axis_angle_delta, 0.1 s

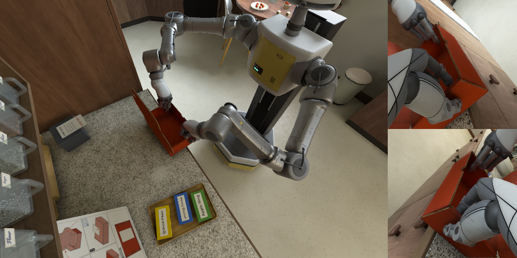R 668 -146 950, 29 3 -96, -4 100 2, 0, tips 18 48 133, 17 68 135, 7 48 68, -11 46 61. L 661 85 958, 28 0 -96, -5 100 -1, 0, tips 18 -43 132, 21 -73 134, 7 -47 78, -11 -43 69. Base. Camera 845 403 1647, -29 -44 -85, -83 55 0

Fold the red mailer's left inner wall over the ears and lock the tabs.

right position: -0.4 0.1 0.0; rotation: 0.01 0.03 -1.00 2.0; thumb: 0.2 3.4 -1.9; index: 0.6 -3.3 -1.7; middle: 0.0 0.0 0.0; ring: 0.0 0.0 0.0
left position: -0.3 0.2 -0.3; rotation: -0.90 -0.09 -0.42 5.9; gripper: 0.0; thumb: 0.3 -3.1 -1.6; index: 0.1 3.0 -1.2; middle: 0.0 0.0 -0.2; ring: 0.0 0.0 -0.3
base: 0.0 0.0 0.0
